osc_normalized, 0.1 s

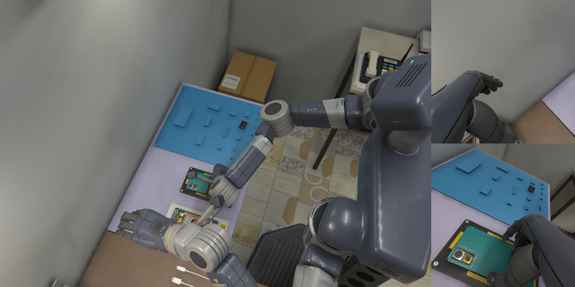R 459 65 849, 27 5 -96, 18 -98 0, 40, tips 15 9 125, 15 85 125, 7 44 74, -10 40 66, -21 39 60. L 453 390 1157, 26 0 -97, -97 0 -26, 96, tips 15 12 123, 21 -106 124, 4 -106 125, -12 -107 122, -28 -104 102. Base. Camera 195 613 2029, 23 -50 -84, -88 -48 4

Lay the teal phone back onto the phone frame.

[-0.005, 0.000, 0.031, -0.001, 0.001, 0.035, 0.16, 0.000, 0.000, 0.000, 0.000, 0.000, 0.000, 0.000, 0.000, 0.000, 0.000, 0.000, 0.000, 0.000, 0.000, 0.000, 0.000, 0.000, 0.000, 0.000, 0.000, 0.000, -1.00, 0.000, 0.000, 0.000, 0.000, 0.000, 0.000, 0.000, 0.000, 0.000, 0.000, 0.000, 0.000, 0.000, 0.000, 0.000, 0.000, 0.000, 0.000]
